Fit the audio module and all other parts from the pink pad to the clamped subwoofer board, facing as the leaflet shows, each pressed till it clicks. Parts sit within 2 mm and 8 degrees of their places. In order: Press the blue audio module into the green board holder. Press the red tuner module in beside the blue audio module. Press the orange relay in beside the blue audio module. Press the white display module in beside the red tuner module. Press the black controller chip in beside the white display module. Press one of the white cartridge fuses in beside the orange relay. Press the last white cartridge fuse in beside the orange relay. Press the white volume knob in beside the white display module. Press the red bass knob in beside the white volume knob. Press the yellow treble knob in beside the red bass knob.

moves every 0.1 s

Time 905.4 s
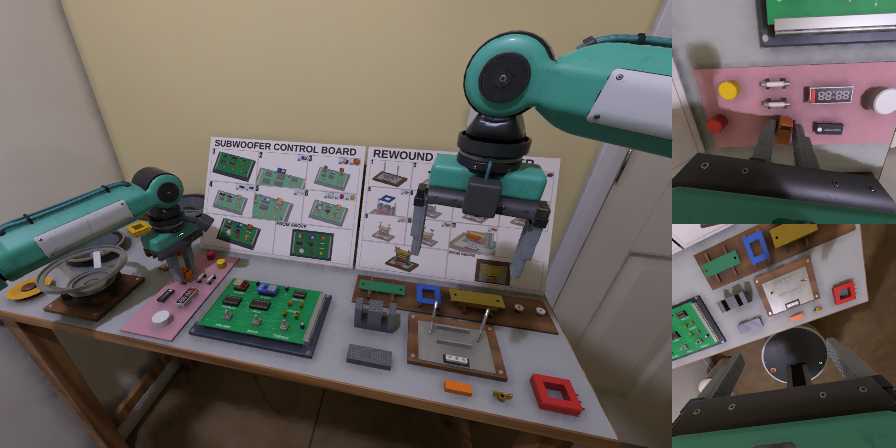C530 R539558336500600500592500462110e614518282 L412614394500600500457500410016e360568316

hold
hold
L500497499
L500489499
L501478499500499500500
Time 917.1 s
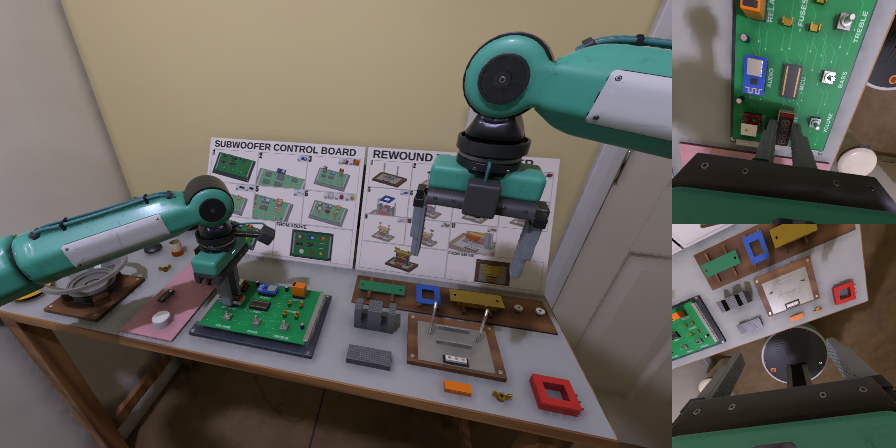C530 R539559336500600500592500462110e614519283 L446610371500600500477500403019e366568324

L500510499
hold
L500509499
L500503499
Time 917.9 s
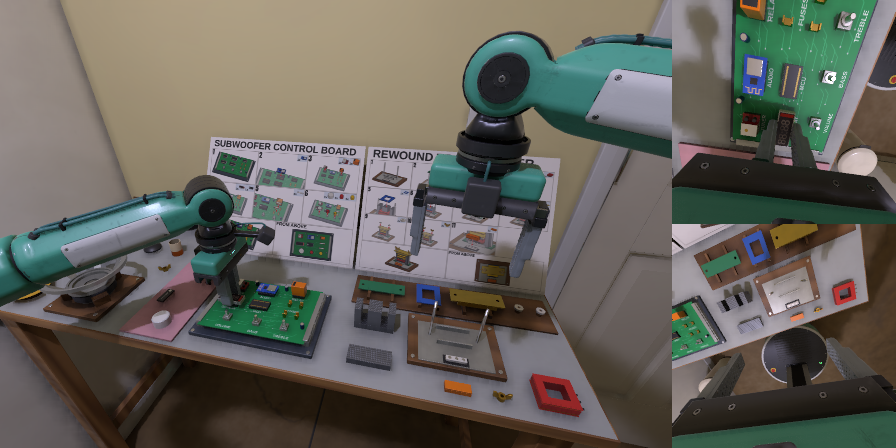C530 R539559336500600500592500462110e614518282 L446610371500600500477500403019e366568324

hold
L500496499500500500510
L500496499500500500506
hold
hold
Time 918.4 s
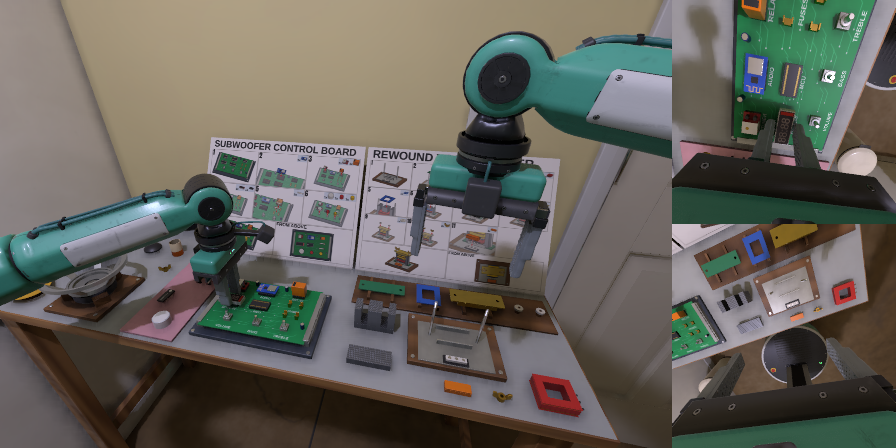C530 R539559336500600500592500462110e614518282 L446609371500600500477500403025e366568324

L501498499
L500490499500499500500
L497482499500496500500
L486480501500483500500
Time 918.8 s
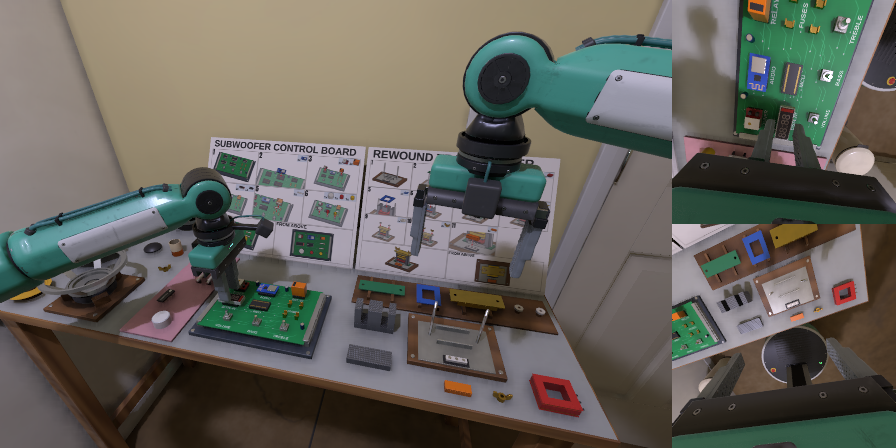C530 R539559336500600500592500462110e614519282 L445605371500600500480500402025e366567324

L472483505500468500500
L462490507500458500500
L458497507500453500500
L457499508500451500500
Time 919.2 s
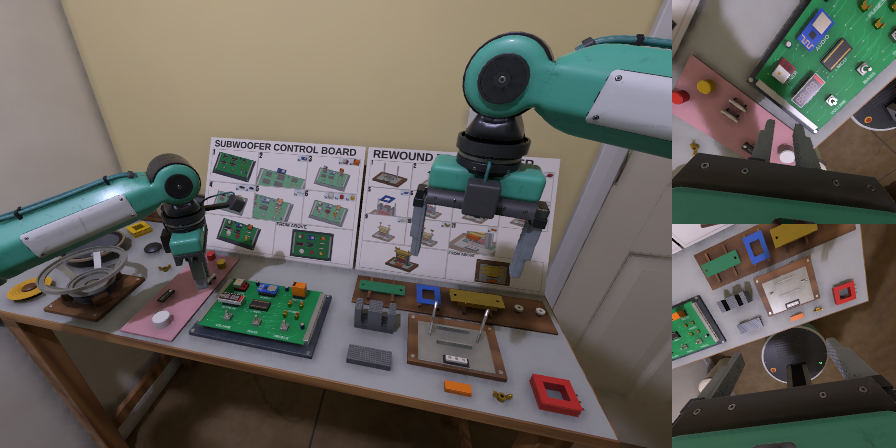C530 R539559336500600500592500462110e614519282 L430601374501600500538500407025e359565315

L458499508500452501500
L460499507500454501500
L464500506500458500500
L473508505500469500500
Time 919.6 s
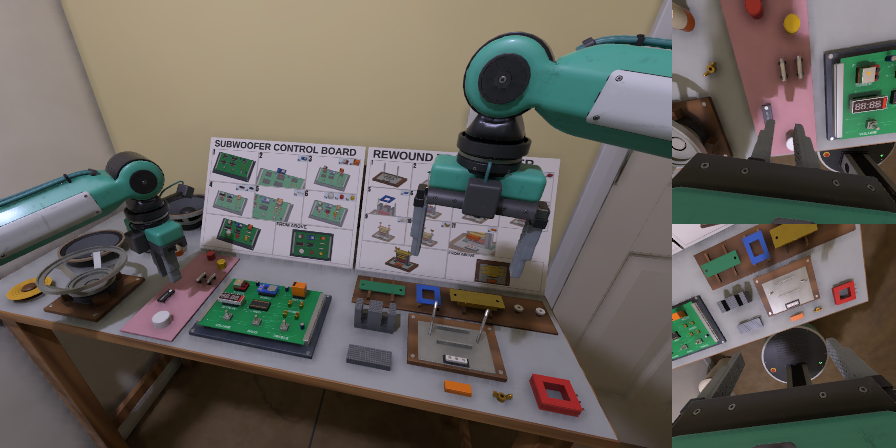C530 R539559336500600500592500462110e614519282 L413601378500600500588500453025e354562306

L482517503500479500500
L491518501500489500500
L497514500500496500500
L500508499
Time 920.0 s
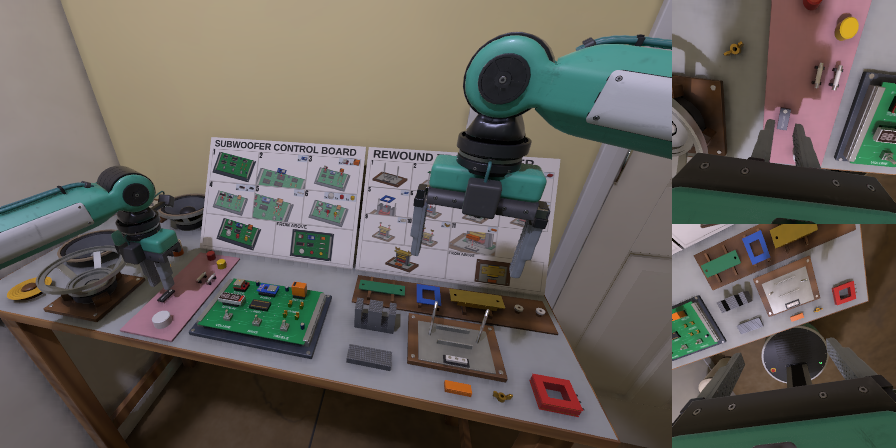C530 R539559336500600500592500462110e614519282 L407609379500600500596500472025e353562304

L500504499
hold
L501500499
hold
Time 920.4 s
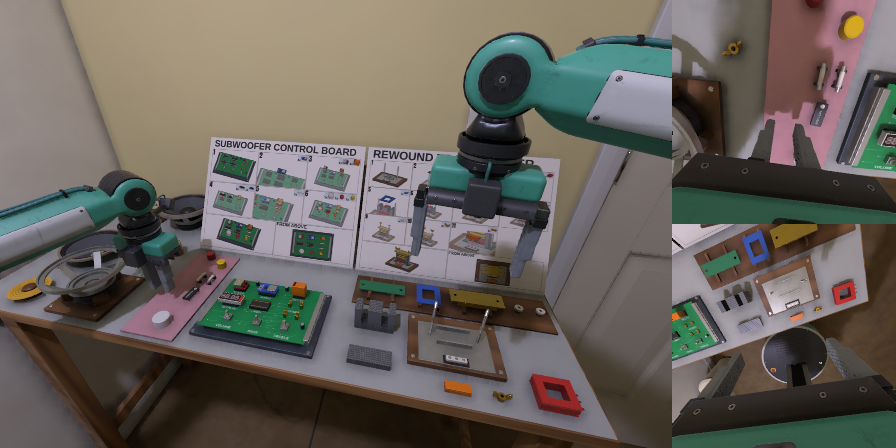C530 R539559336500600500592500462110e614519282 L407610379500600500596500472025e353562304

hold
L500490498
L503482498
L516478500500501500500
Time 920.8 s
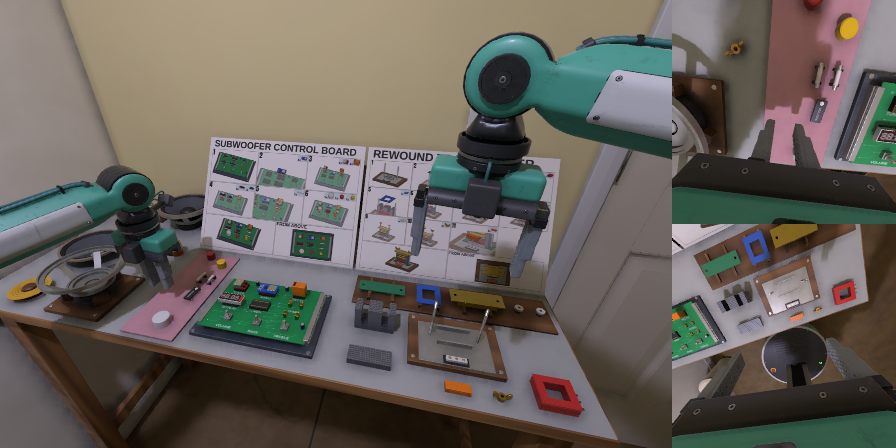C530 R539559336500600500592500462110e614519282 L408607379500600500596500472025e353562304

L528480502500503500500
L530494503500503501500e512504523
L525509502500502501500e509502517
L515514500
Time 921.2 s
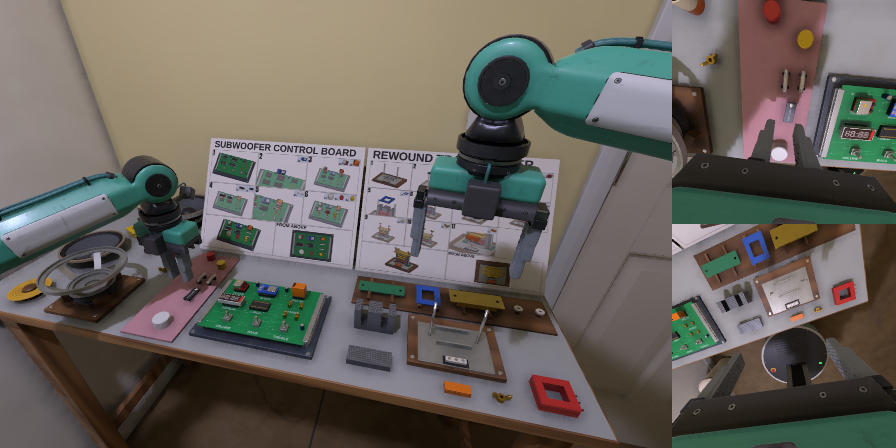C530 R539559336500600500592500462110e614519282 L419605381499600500595500469025e357564312

L506512499
L502508499
L501504499
L501501499
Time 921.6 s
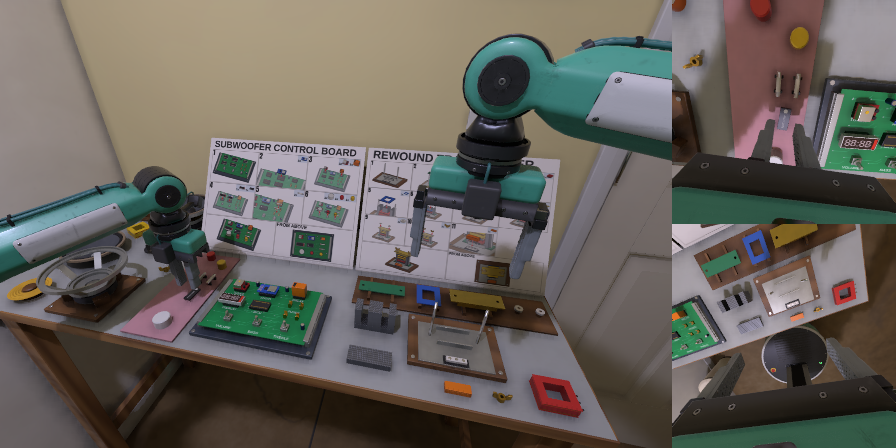C530 R539559336500600500592500462110e614519282 L421609381499600500595500469025e358565313

hold
hold
L500505499
L500511499
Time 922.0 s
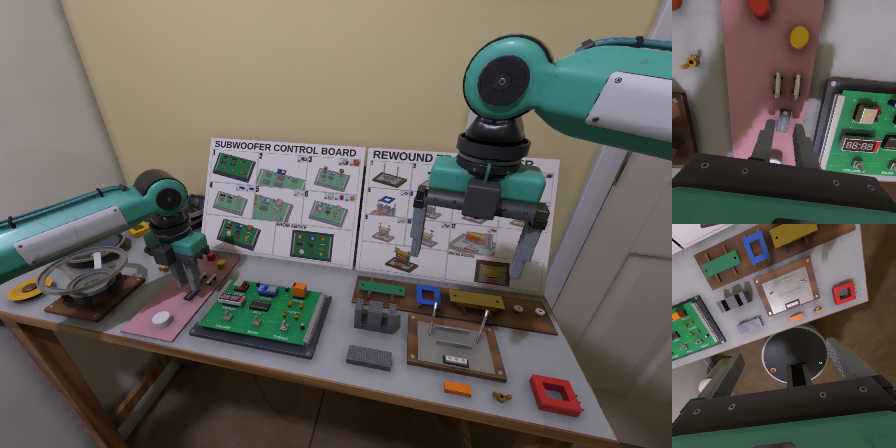C530 R539559336500600500592500462110e614519282 L421611381500600500595500469025e357565312

L500512499
L500510499
L500506499
L500503499
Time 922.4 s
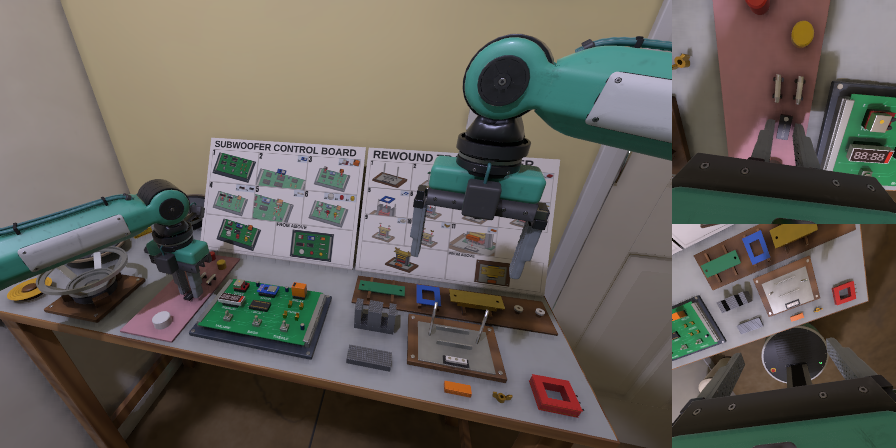C530 R539559336500600500592500462110e614519282 L421615381500600500595500469025e357565312

hold
hold
hold
L501499499500501500475
hold
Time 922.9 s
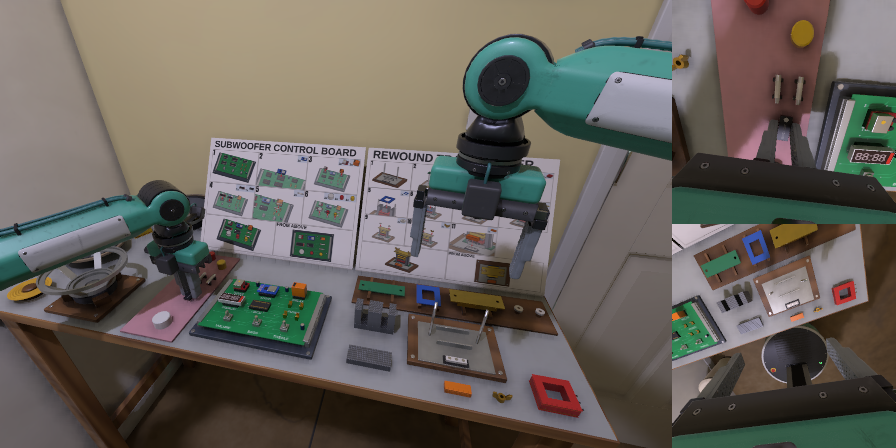C530 R539559336500600500592500462110e614519282 L421616381500600500595500468015e357565312

hold
hold
L500494499
L500485499
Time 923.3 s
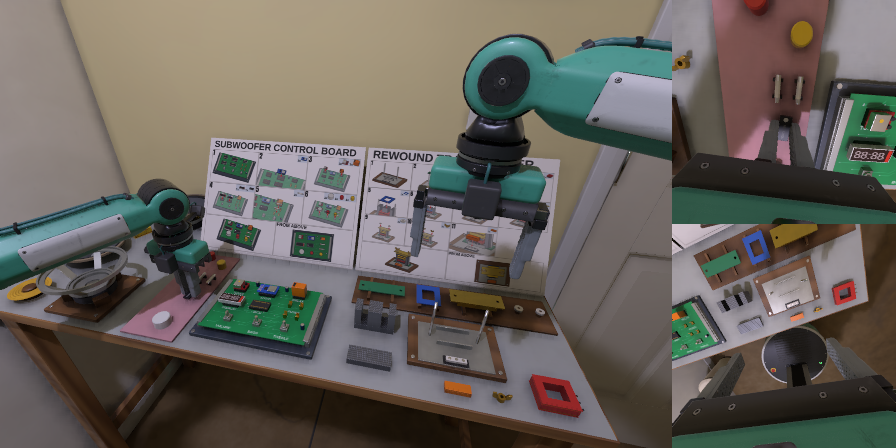C530 R539559336500600500592500462110e614519282 L421614381500600500595500468015e357565312

L502473498500498500500
L506461497500494500500
L516463494500483500500
L529478490500466500500
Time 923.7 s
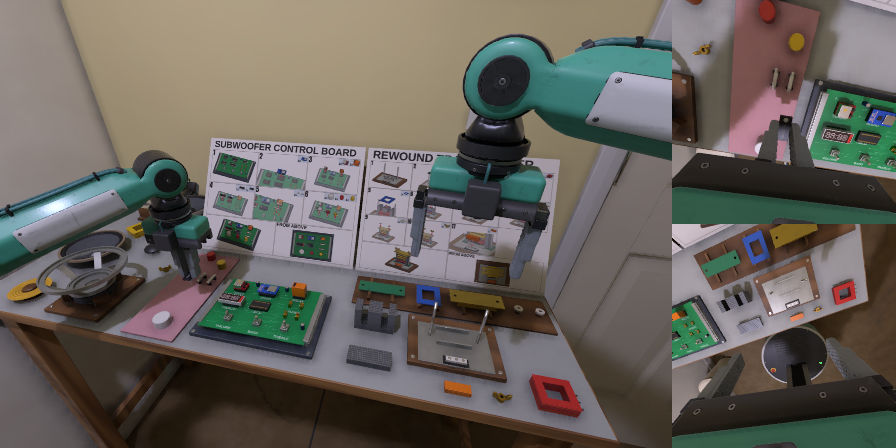C530 R539559336500600500592500462110e614519283 L425600379500600500599500487015e359564315

L538492487500455500500
L542497486500451500500e516502522
L542499486500450500500e517500522
L541499486500450499500
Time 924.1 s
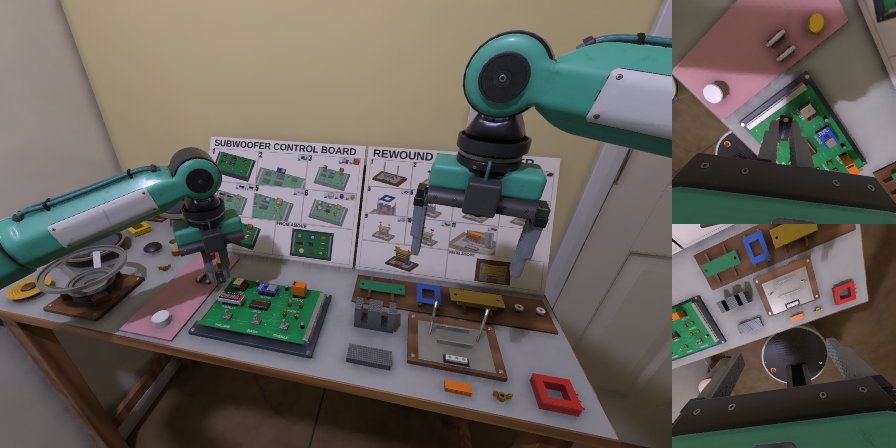C530 R539558336500600500592500462110e614518282 L443599374499600500582501557015e366564324

L540499486500452499500
L538499487499455499500
L532504489500462500500
L523512492500472500500
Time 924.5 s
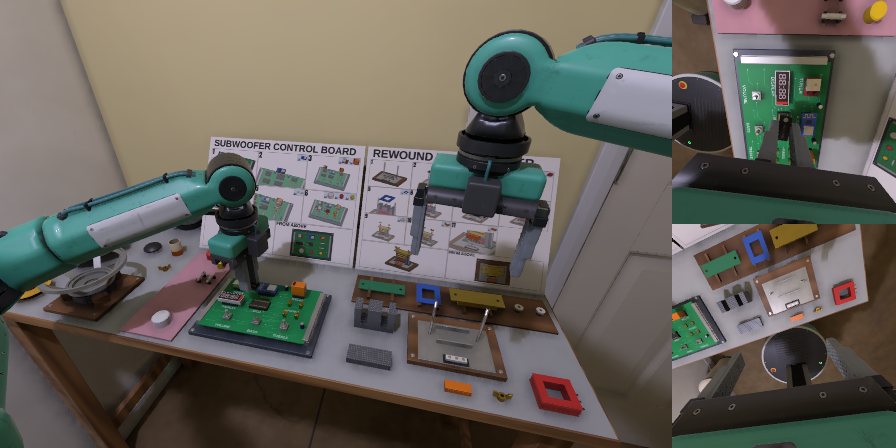C530 R539558336500600500592500462110e614518282 L458600369499600500534500594015e374566332

L514517494500483499500
L506516496500492500500
L503512498500497500500
L501507499
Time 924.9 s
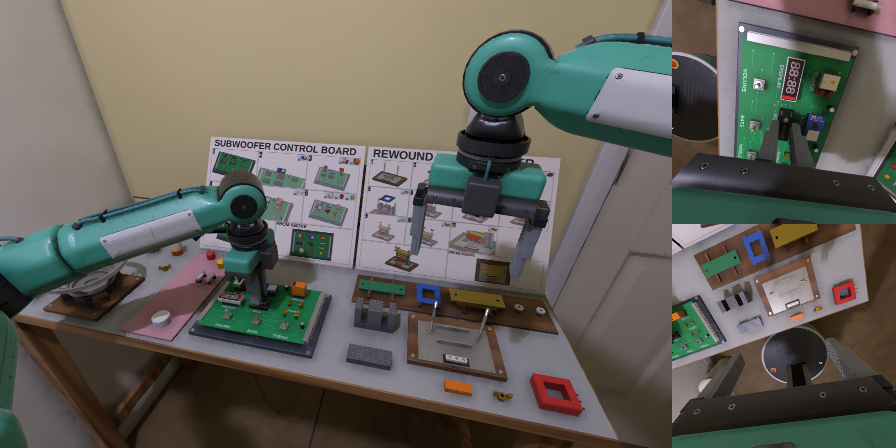C530 R539558336500600500592500462110e614518282 L461607368500600499522501598015e376569334

hold
L500500499
L501499499
hold
hold
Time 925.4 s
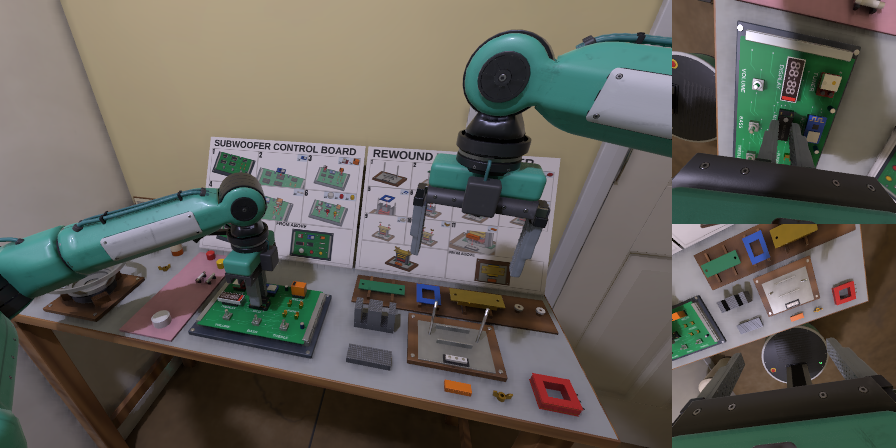C530 R539558336500600500592500462110e614518282 L461607368500600499522501598015e375569334

L500500499
L500502500
L500505500
L500508499
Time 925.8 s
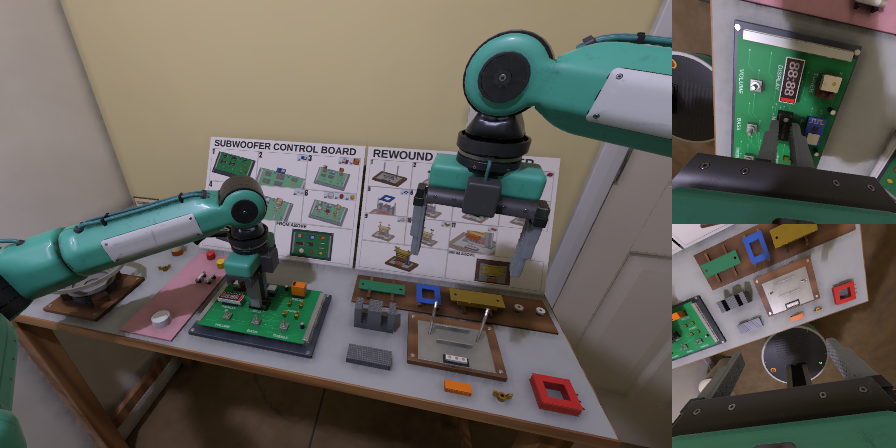C530 R539558336500600500592500462110e614518282 L460609368500600500522500598015e375569334

L500509498
L500511499
L501509499
L501508499
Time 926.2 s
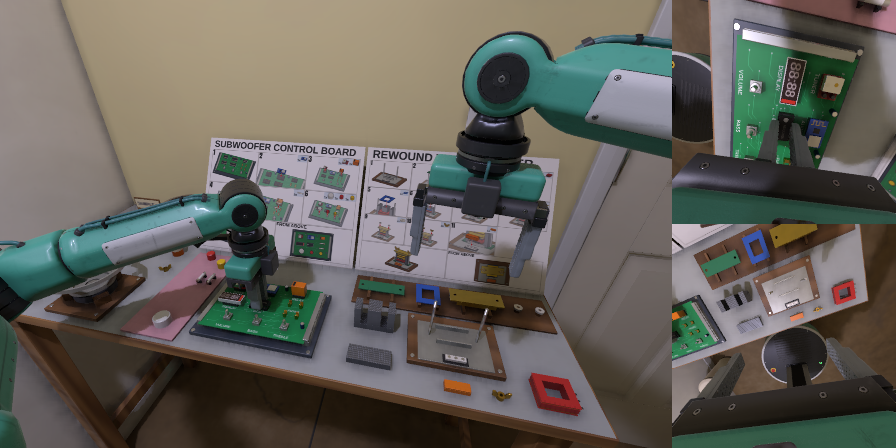C530 R539558336500600500592500462110e614519283 L460610369500600500522500598015e375570334

L501502499
L501497499
L501495499
hold
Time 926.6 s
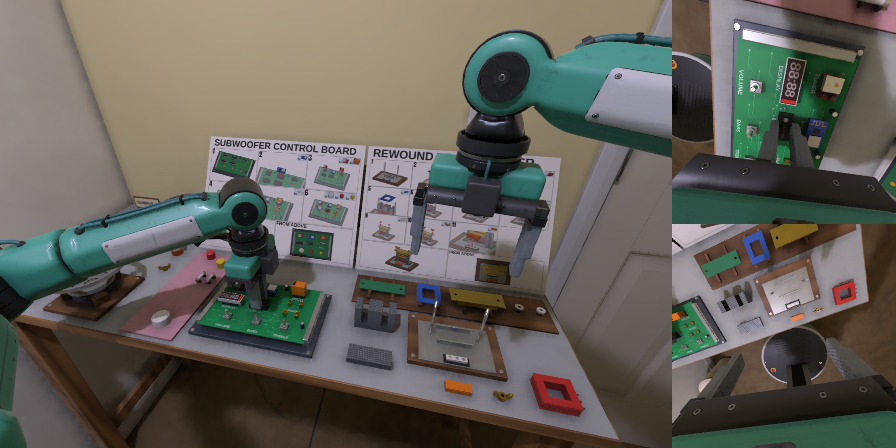C530 R539558336500600500592500462110e614518282 L461610368500600499522501597015e375570333

hold
hold
L501495499501500500510
L501495499501500500506
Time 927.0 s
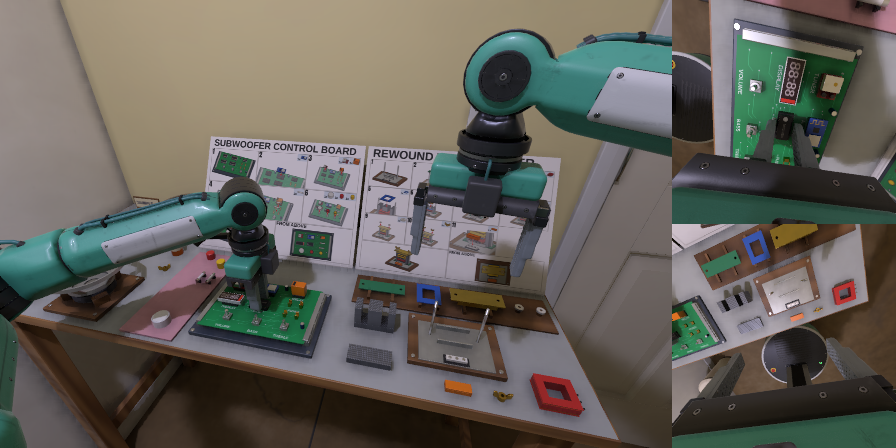C530 R539558336500600500592500462110e614518282 L461609368500600500522500598025e375570333

hold
hold
L500499499
L500490499500501500500
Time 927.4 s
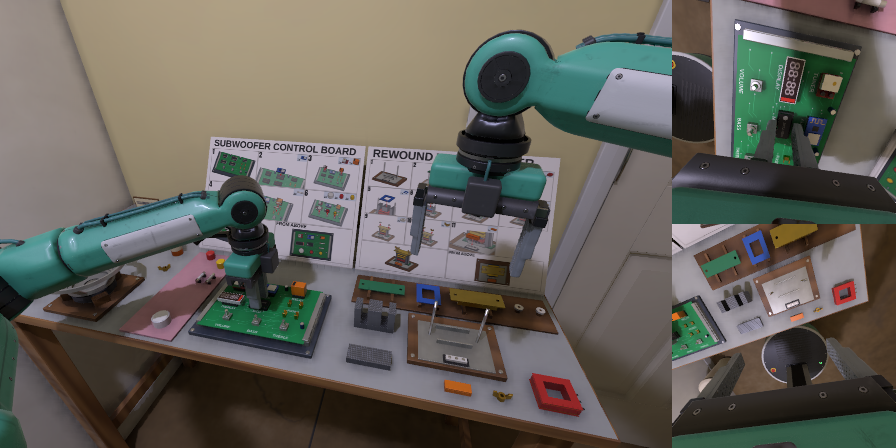C530 R539558336500600500592500462110e614518282 L460608368500600500522500597021e375569333

L497481501500504501500
L486479508502517505500e500490501
L473483516504532510500e497489498
L465489522508542512500
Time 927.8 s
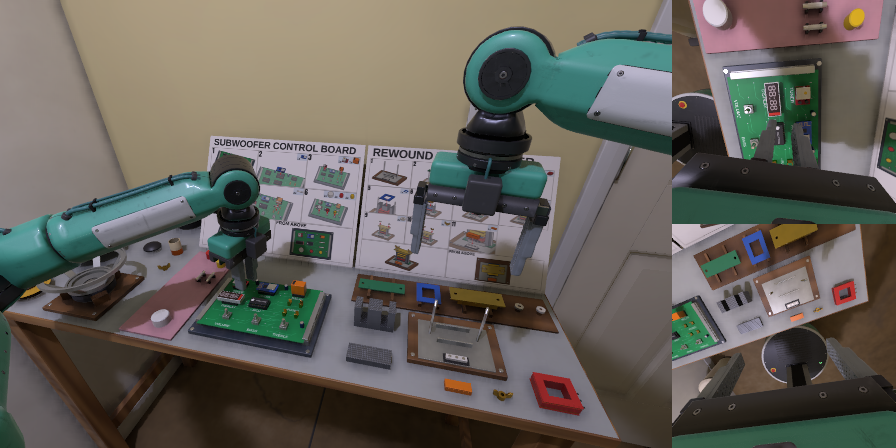C530 R539558336500600500592500462110e613518282 L452600374491599506554500584021e374565333

L463495525510546512500
L463498526513548511500
L464498527515548509500
L467497525515546506500
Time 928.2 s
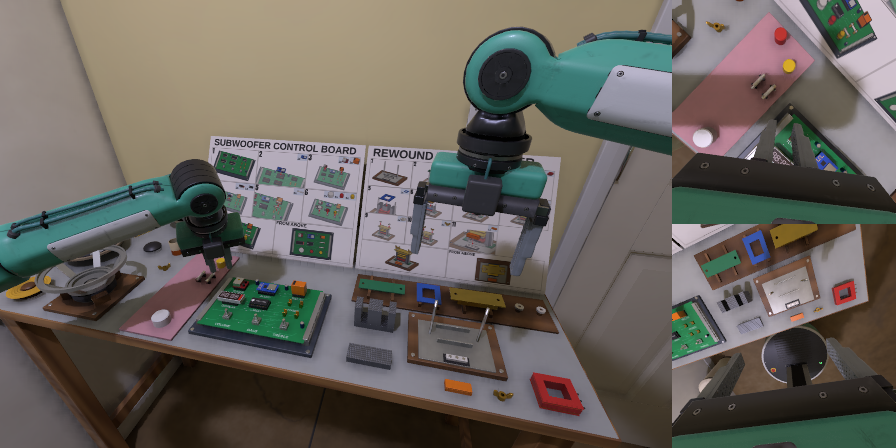C530 R539558336500600500592500462110e614518282 L436600386491594533596499528021e364564322

L471498523515543504500
L477504519513535501500
L484509513510526500500
L492513507506515499500
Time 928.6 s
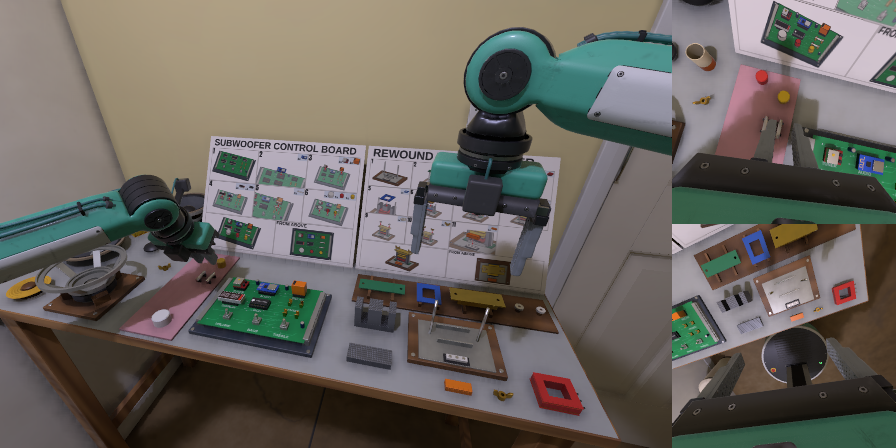C530 R539558336500600500592500462110e614518282 L427603394509587548598500481021e354562306

L498514502502506499500
L500510500
L500505499
L500501499500500500500
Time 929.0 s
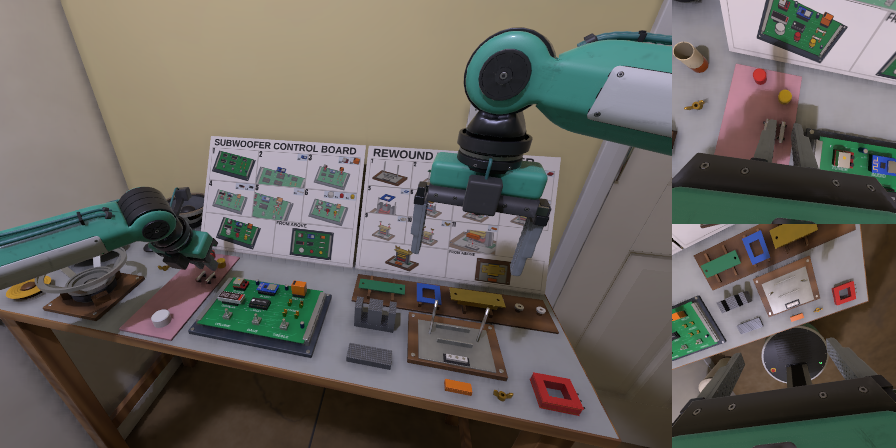C530 R539558336500600500592500462110e614518282 L427607394511587549598500478021e352562303

hold
hold
L501499498500500500493
hold
L500499499
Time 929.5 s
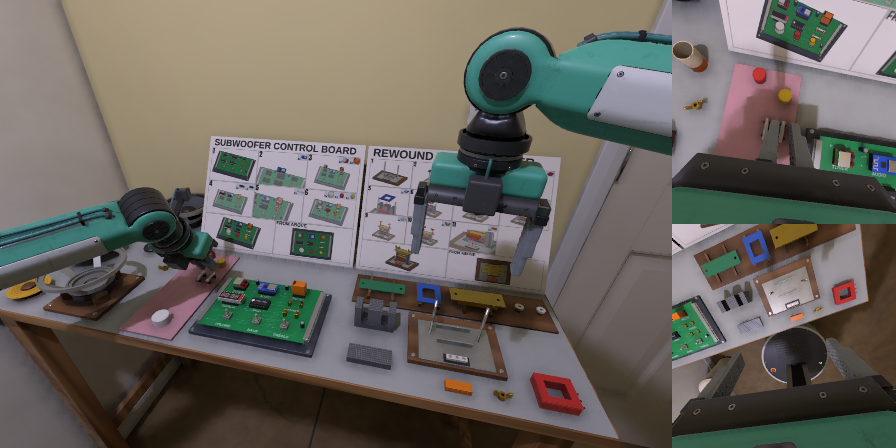C530 R539558336500600500592500462110e614518282 L427607394511587548598500478014e352562303

hold
L500500499
L501505499
L501510499
L501511499
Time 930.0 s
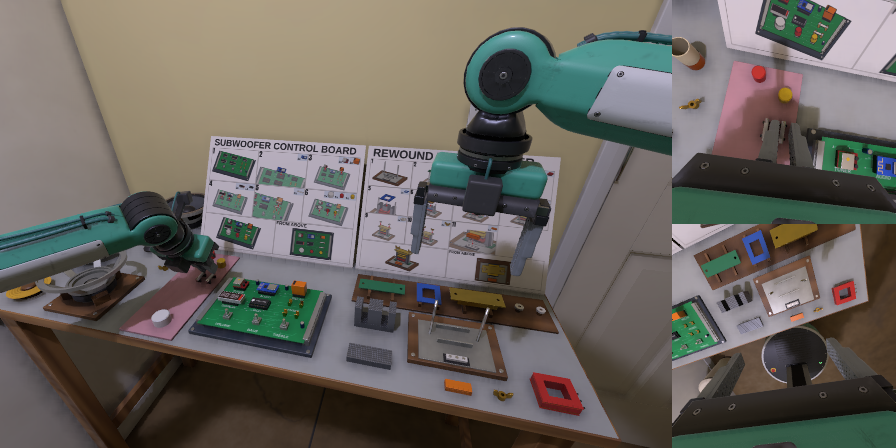C530 R539558336500600500592500462110e614518282 L427610394511587548598500478014e352562303

L501510499
L501506499
L500503499
L500501499
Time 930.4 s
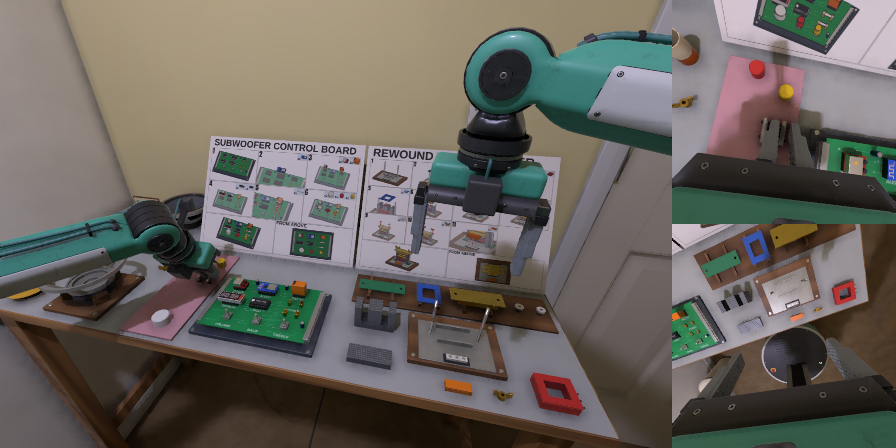C530 R539558336500600500592500462110e614518282 L427613394511587548598500478014e352563304

hold
hold
L501498499501500500486
hold
